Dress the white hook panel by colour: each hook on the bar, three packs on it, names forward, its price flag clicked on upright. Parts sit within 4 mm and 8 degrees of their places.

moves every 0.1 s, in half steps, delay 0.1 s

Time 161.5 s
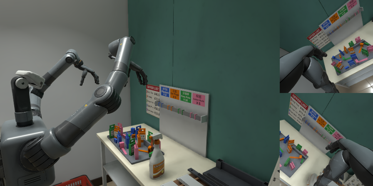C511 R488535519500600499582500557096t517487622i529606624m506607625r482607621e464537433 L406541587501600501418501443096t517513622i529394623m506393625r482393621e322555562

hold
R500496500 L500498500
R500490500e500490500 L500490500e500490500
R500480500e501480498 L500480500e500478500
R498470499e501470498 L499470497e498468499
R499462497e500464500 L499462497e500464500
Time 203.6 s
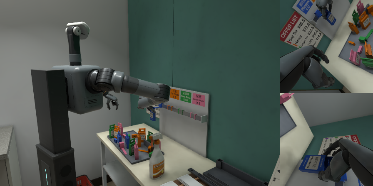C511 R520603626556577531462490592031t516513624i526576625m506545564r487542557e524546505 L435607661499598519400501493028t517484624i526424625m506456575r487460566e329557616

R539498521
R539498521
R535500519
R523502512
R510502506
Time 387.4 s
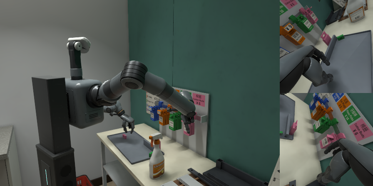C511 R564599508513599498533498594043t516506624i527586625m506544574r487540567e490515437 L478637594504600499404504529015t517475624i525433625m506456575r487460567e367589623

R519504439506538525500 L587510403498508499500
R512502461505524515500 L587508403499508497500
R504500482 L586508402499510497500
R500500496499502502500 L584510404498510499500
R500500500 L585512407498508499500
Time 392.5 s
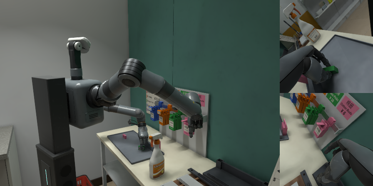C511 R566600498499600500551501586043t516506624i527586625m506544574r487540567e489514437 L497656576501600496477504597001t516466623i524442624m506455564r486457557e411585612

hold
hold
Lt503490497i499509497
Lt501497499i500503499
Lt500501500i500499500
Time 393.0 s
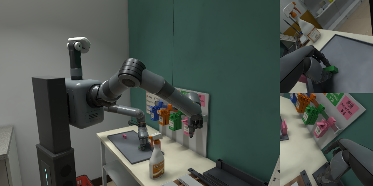C511 R567600498499600500551501586043t516506624i527586625m506544574r487540567e489514437 L497656575501600496477504597002t516466623i525442625m506455564r486457557e411585612

Lt500501500i500499500
Lt500502500i500498500
Lt500502500i500498500
L499496502t500506500i500495500m500500502r500501501
L497482501t501506500i501494500m500501505r500501505
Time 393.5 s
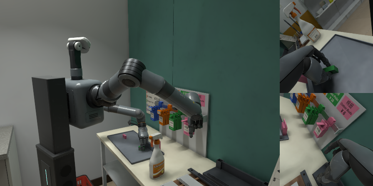C511 R567600498499600500551501586043t516506624i527586625m506544574r487540567e489514437 L497656576501600496477504597008t516470623i525438625m506455564r487458557e411585612

L500468500501498498500t501502500i500498500m500502507r500502506
L500460500502488497500t501505500i501494500m500501507r500501506e482484526
L497460501502474492500t500510500i501490500m500500505r500501505e461488537
L495472501505456484500t500515500i501485500m500499504
L493486500506444478500t500513500i501487500
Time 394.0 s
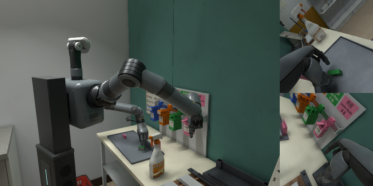C511 R567600498499600500551501586043t516506624i527586625m506544574r487540567e489514437 L497647576508600501459503591025t516482624i526425625m506456574r487460566e402583619

L494490499508440475500m500500501r500500501
L494492494512440477500e428554487
L496492491513440480500e437578457
L500492493517438480500
L500494496520436482500
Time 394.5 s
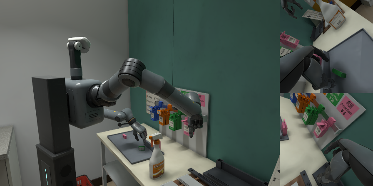C511 R567600498499600500551501586043t516506624i527586625m506544574r487540567e489513437 L496645576522595520418507556037t516490623i527417625m506456575r487460567e385598614

L501494498523434486500
L501496498523436489500
L502502497524440491500
L502518497518456494500
L501538498511476497500
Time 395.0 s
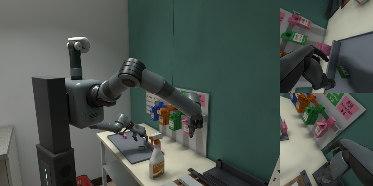C511 R567600498499600500551501586043t516506624i527586625m506544574r487540567e489513437 L496645575513587547401510508037t517490623i527417625m506456575r487460567e386612593

L499534502
L499514502
hold
hold
L500510500502496501500
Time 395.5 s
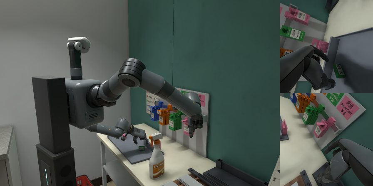C511 R567600498499600500551501586043t516506624i527586625m506544574r487540567e489513437 L496649576511586549401510505037t517490623i527417625m506456575r487460567e386613590

L500518500502494501500
L500530500500492500500e504504493
L500538500500490500500t500496500i499503500
L500534500500492500500t500491500i499509500
L499522497500494500500t500488500i499512500
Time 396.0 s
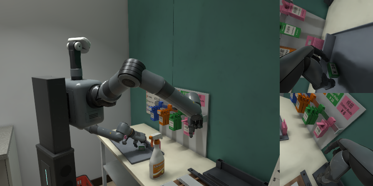C511 R567600498499600500551501586043t516506624i527586625m506544574r487540567e489514437 L496657576507586551400510498032t517487624i526421625m506456575r487460567e387614588

L499510497t500490500i499512500
L500504500t500502500i500501500
Lt502493499i499509498m500500499r500500499
Lt503482496i499519495m500500497r500500497
Lt503474493i498525492
Lt503475494m500500497r500500497
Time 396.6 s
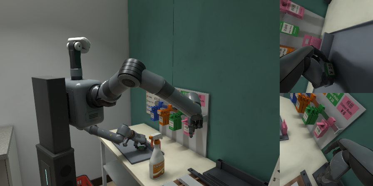C511 R567600498499600500551501586043t516506624i527586625m506544574r487540567e489514437 L496658576507586551401510496023t516481623i526427625m506456573r487460565e387614587

L500496500t505473493i498527491m500500497r500500497
L500478500m500500497r500500497
L503454499500502500500m500500497r500500497
L514430497500510500500
L530412493500522500500m500500497r500499497e526482527
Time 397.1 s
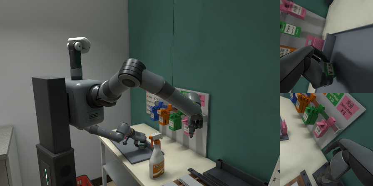C511 R567600498499600500551501586043t516506624i527586625m506544574r487540567e489514437 L497652575507586551400510498023t515481623i526428625m506456568r487460560e388613588

L548406487500536500500e540470538
L563406485500544500500m500500497
L569406483500550500500t506473493m500499498r500499499
L571406483500552500500
L571406483500552500500e566428552
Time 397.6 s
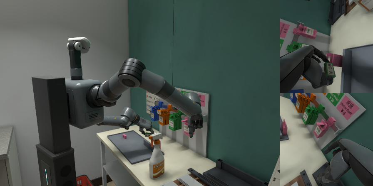C511 R567600498499600500551501586043t516506624i527586625m506544574r487540567e489514437 L515624571527586544408509539023t515481623i526428625m506455564r487458557e402602599

L570406484497552501500e570404562
L569408486497550501500e568398551
L570412489498548499500e565404528
L569430498500540500500e557420507
L563450508497528501500
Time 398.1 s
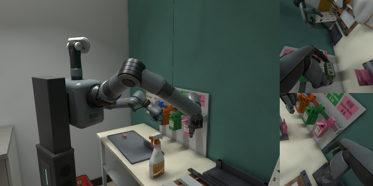C511 R567600498499600500551501586043t516506624i527586625m506544574r487540567e489513437 L533602567543586529432509573023t515481623i526428625m506455564r487458557e420578608

L550474514497514501500
L533492518
L516500512
hold
hold
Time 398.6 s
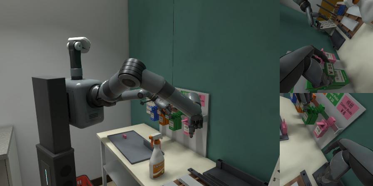C511 R567600498499600500551501586043t516506624i527586625m506544574r487540567e489513437 L543597570544586524439510579023t515481623i526428625m506455564r487458557e425572606

hold
L502500501
L503502502499498497500t507473493m500500499r500499499
L505502503499496497500
L505502503499496497500
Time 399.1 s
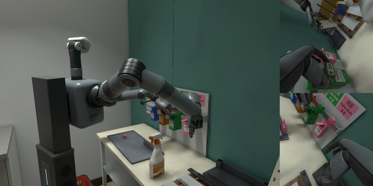C511 R567600498499600500551501586043t516506624i527586625m506544574r487540567e489513437 L543597570545586524438511578023t516481623i526428625m506455564r486457557e425572606

L507500504
L509500505498498499500
L510500506
L509500505
L507498504
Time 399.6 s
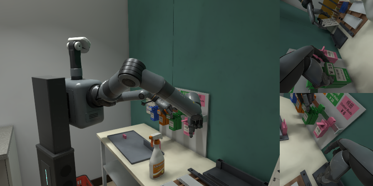C511 R567600498499600500551501586043t516506624i527586625m506544574r487540567e489513437 L545597571545586524437512577023t517481623i526428625m506455563r486457556e426572605

L505500503
hold
hold
hold
L502500501
L503500502
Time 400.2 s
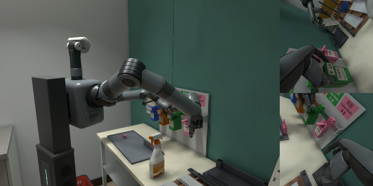C511 R567600498499600500551501586043t516506624i527586625m506544574r487540567e489513437 L546597572546586524437512577023t517481623i526428625m506455563r486457556e427571605

L507500504
L510500506
L514500508
L514500511
L516502512t503472493
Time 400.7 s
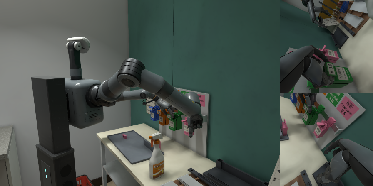C511 R566599498499600500551500586043t516506624i527586625m506544574r487540567e489513437 L547597572545586524437512577024t518482623i526428624m506455563r486457556e428570604

L518504513501498498500
Lt500472493
hold
hold
L517504515
hold
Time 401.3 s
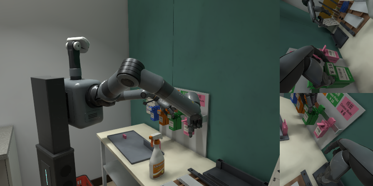C511 R566599498500600500551500586043t516506624i527586625m506544574r487540567e489513437 L547597572545586524437512577024t519483624i526429624m506455563r486457556e428570603

L518504516
L520504517
hold
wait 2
L517504515
L513504513499498497500
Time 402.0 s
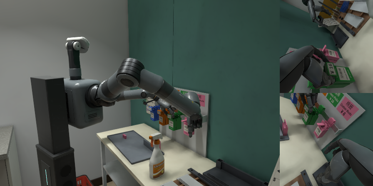C511 R566599498500600500551500586043t516506624i527586625m506544574r487540567e489513437 L548597572545586524437512577024t519483624i526429624m506455563r486457556e429570603

L510506511
L505506508498498496500
L500506504
L497504501497500498500
L497504498
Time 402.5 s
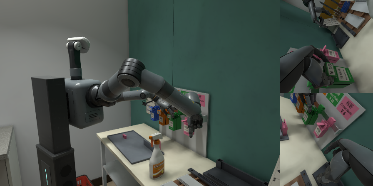C511 R566600498499600500551501586043t516506624i527586625m506544574r487540567e489513437 L547597572547585523437514576024t515482623i526429624m506455563r486457556e427572604

L497500498
L497500498t506472493
hold
hold
R494518506500490500500 Lt503485498i499514497
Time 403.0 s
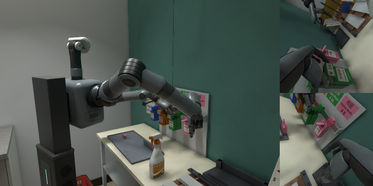C511 R567600498499600500551501586043t516506624i527586625m506544574r487540567e489513437 L547597572547585522437515576024t515482623i526429624m506455563r486457556e426573605

R492540514500478500500 Lt499500500i500501500
R486566527500464500500 L498500496500500500500t500501500i500499500
R478582540503452499500 Lt500501500i500499500
R470576557503452499500 Lt501501500i500498500
R462560570501458498500 L496500500t501502500i500498500
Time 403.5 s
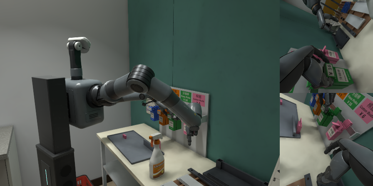C511 R562617507499600501520499598043t516506624i527586625m506544574r487540567e501521441 L546598571547585522437515576028t513485623i526427625m506455563r486457556e426573605

R452536586500468500500 L483494494t502508500i501492500m500501504r500501504
R445516598500474500500 L469488490t503507500m500500506r500503506
R441506604500478500500 L449486504499494502500t502504500i500494500m500500506r500503507e467508534
R440504606500480500500 L432492524497488505500t501500500m500500506r500501506e452508548
R442502607500482500500 L419500551498484508500m500500505r500500504
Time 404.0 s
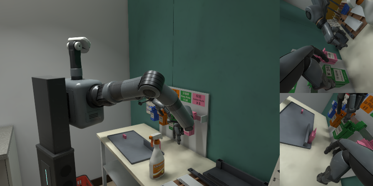C511 R547622533499600500495500600043t516506624i527586625m506544574r487540567e511527450 L536595572545586523434515573038t516491624i527418625m506456570r487460564e419575611

R443500608501482498500 L414508572496480510500t500499500m500500504
R442502607503480499500e540516557 L411510581496476510500r500500501
R443502606502480501500 L411510584496476510500r500500501
R446504603500482500500 L412510582495476509500m500500501
R450512594500484500500 L412510582495476509500
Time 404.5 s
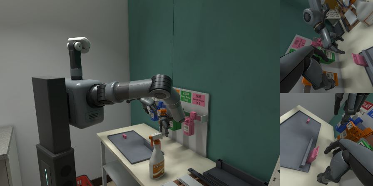C511 R532624561499600500477499597043t516506624i527586625m506544574r487540567e521532466 L512598592533590528419512558037t516491624i527418625m506456574r487460567e397581623

R464526562502488501500 L412510582495476509500
R482538529 L412510582495476509500
R495530509 L412510582495478509500
L412510582495478509500
R501500498501500498500 L409510583493476507500
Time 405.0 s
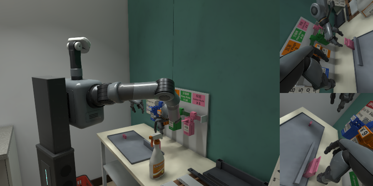C511 R528630570498600501472499596043t516506624i527586625m506544574r487540567e525537475 L487601614521593529408509539037t516491624i527418625m506456575r487460567e372581628

L409510583493476507500
L412510582493476507500
L412510582493476507500
L413510581493478507500
L413510581493478507500
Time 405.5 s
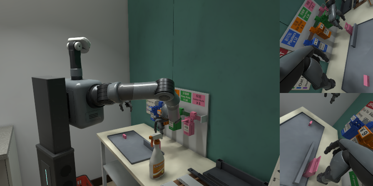C511 R528630570499600501472499596043t516506624i527586625m506544574r487540567e525537475 L463603636510596526402505518037t516491624i527418625m506456575r487460567e347576626

L412512582492476505500
L412512582492476505500
L417510578492478505500
L424508571492480505500
L442506553495486504500
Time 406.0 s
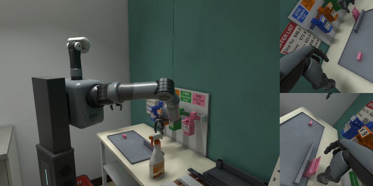C511 R528630570499600501472499596043t516506624i527586625m506544574r487540567e525537475 L439606656501598520400502497037t516491624i527418625m506456575r487460567e330566621

L466504533497490501500
L483502516
hold
L500500500501500503500
hold
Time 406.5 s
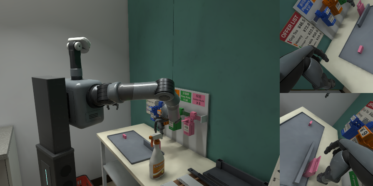C511 R528630570499600501472499596043t516506624i527586625m506544574r487540567e525537475 L434607661499598519400501493037t516491624i527418625m506456575r487460567e327564620

hold
R498506499
R498514499
R500526500
R500536500
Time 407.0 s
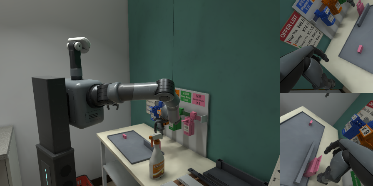C511 R527634570499600501472499596043t516506624i527586625m506544574r487540567e525538475 L434607661499598519400500493037t516491624i527418625m506456575r487460567e328564620

R500540500
R498538499t501501500i500499500
R497530501t500507500i499493500
R500518500500500500500t500510500i499490500
R500508500t500510500i499490500
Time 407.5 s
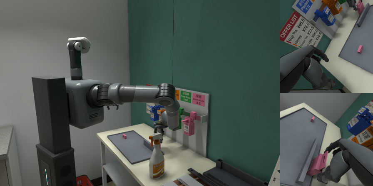C511 R527642570499600501472499596034t516512624i527580625m506544574r487540567e526544477 L435607661499598519400500493037t516491624i527418625m506456575r487460567e328564620

Rt500508500i499495500
Rt501498500i500497499
Rt501502500i499493499m500500499r500500498
Rt501506499i499490498m500500497r500500497
Rt501509499r500500497
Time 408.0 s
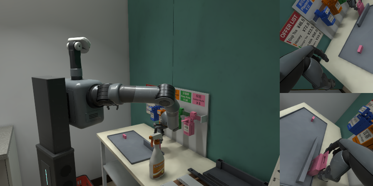C511 R527642570499600501472499596031t516512624i526576625m506544573r487540565e526544478 L435607661499598519400500493037t516491624i527418625m506456575r487460567e328564620

R500498500t501512499i499489499m500500497r500500497
R500486500m500500497r500500497
R500468500m500500497r500500497
R500440500i499489498m500500497r500500497
R498416499
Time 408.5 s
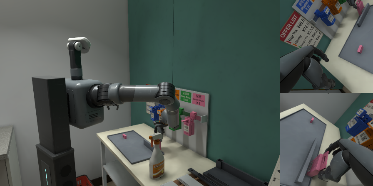C511 R527635570499600501472499596030t516513624i526576625m506544568r487540560e526540476 L435607661499598519400500493037t516491624i527418625m506456575r487460567e328564620

R500404500500496500500m500500497r500501497
R501408498499492502500
R503418495499484502500t502511499m500500497
R506432490499474502500m500501498r500501499
R509450485500460500500
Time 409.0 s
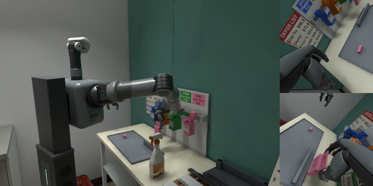C511 R528612569498600501461499592030t516513624i526575625m506544564r487541557e523530470 L434607661499598519400500493037t516491624i527418625m506456575r487460567e328564620

R511466481500448500500
R515480479499438502500
R517490475499430502500
R516496474500426500500
R516498474500426500500e511504547
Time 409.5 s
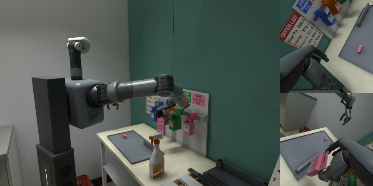C511 R532606563498600501416498554031t516513624i526575625m506545564r487542557e525533477 L435607661499598519400500493037t516491624i527418625m506456575r487460567e328564620

R517498473498426499500
R516496474498426499500
R516496474498424499500
R517496473498424499500
R517498473498426499500
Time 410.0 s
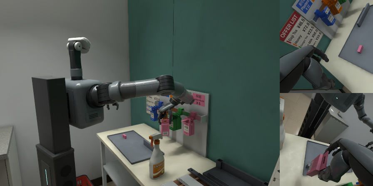C511 R536605555498600500401498488031t516513624i526575625m506545564r487542557e527534489 L435607661499598519400500493037t516491624i527418625m506456575r487460567e328564620

R517498473498426499500
R515496472498424499500
R514496473498424499500
R516496474498424499500
R517498473498424499500e496476507
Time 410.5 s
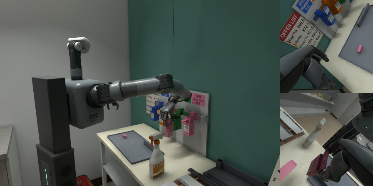C511 R541604548498600499432497427031t516513624i526575625m506545564r487542557e527532494 L435607661499598519400500493037t516491624i527418625m506456575r487460567e328564620

R515498472498424499500
R515496472499426497500
R515496472501426498500
R515496472500426500500
R517496473498426499500
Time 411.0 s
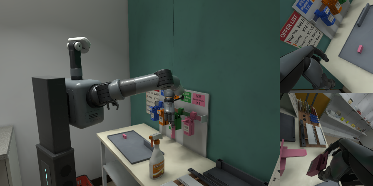C511 R545603540499600498495498400031t516513624i526575625m506545564r487542557e526526490 L435607661499598519400500493037t516491624i527418625m506456575r487460567e328564620

R519496476498430499500
R527496491500446500500
R536496506500466500500
R538498514500484500500
R533500515
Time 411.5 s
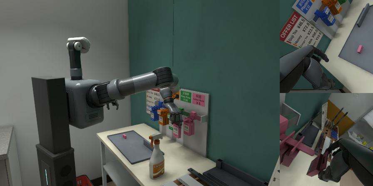C511 R553602539500600498537498407031t516513624i526575625m506545564r487542557e524523485 L435607661499598519400500493037t516491624i527418625m506456575r487460567e328564620

R519502511
hold
hold
hold
R502500501501500498500
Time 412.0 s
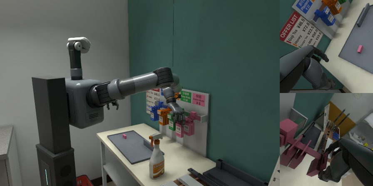C511 R555602540500600498537498407031t516513624i526575625m506545564r487542557e525524487 L434607661499598519400500493037t516491624i527418625m506456575r487460567e328564620

R506500501
R511500505501502498500
R518500509503502499500
R528500515503502499500
R535500519
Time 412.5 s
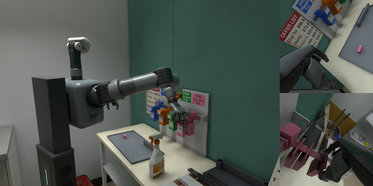C511 R559603542501600499536499407031t516513624i526575625m506545564r487542557e525525489 L434607661499598519400500493037t516491624i527418625m506456575r487460567e328564620

R528500515t503511499r500501500
R515502509
R505502503
hold
hold
